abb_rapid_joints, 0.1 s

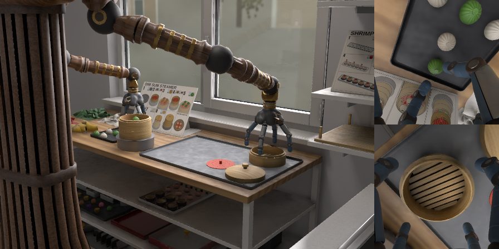R joints 66 71 -101 59 78 -70 -96, 682 -667 83, 0 0 -100, -6 100 0, 185, tips 0 -102 179, 103 0 179, 0 103 179, -103 0 179. L joints 33 62 -93 67 63 -77 12, 782 215 61, 1 4 -100, -90 44 1, 39, tips 0 29 179, 146 0 158, 0 -29 179, -143 0 160. Torso joints 490. Base. Camera -1127 -1369 670, 82 52 -25, 53 -85 0
T_ROB_R: MoveAbsJ [65.7,70.8,-101.3,59.2,78.4,-70.5,-96.2], vmax, fine, tool0;
T_ROB_R: g_MoveTo 185.5;
T_ROB_R: Set_thumb [0.0,-102.3,178.5];
T_ROB_R: Set_index [102.5,0.4,178.7];
T_ROB_R: Set_middle [-0.3,102.8,178.9];
T_ROB_R: Set_ring [-102.5,0.1,179.2];
T_ROB_L: MoveAbsJ [32.6,62.4,-93.2,66.7,62.8,-77.4,12.0], vmax, fine, tool0;
T_ROB_L: g_MoveTo 39.3;
T_ROB_L: Set_thumb [0.0,29.5,179.1];
T_ROB_L: Set_index [145.9,0.0,157.5];
T_ROB_L: Set_middle [0.1,-29.4,178.8];
T_ROB_L: Set_ring [-143.4,0.0,160.0];
Set_torso [490.0];
Set_base [0.0,0.0,0.0];

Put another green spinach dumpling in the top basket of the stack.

T_ROB_R: MoveAbsJ [65.6,70.8,-101.3,59.1,78.5,-70.5,-96.2], vmax, fine, tool0;
T_ROB_R: g_MoveTo 185.2;
T_ROB_R: Set_index [102.4,0.3,178.8];
T_ROB_R: Set_middle [-0.3,102.7,179.0];
T_ROB_R: Set_ring [-102.4,0.1,179.3];
T_ROB_L: MoveAbsJ [32.4,62.1,-93.2,66.2,62.6,-77.0,11.8], vmax, fine, tool0;
T_ROB_L: g_MoveTo 39.1;
T_ROB_L: Set_thumb [0.0,29.2,179.1];
T_ROB_L: Set_index [145.0,0.0,158.0];
T_ROB_L: Set_middle [0.0,-28.9,179.0];
T_ROB_L: Set_ring [-146.5,0.0,156.8];
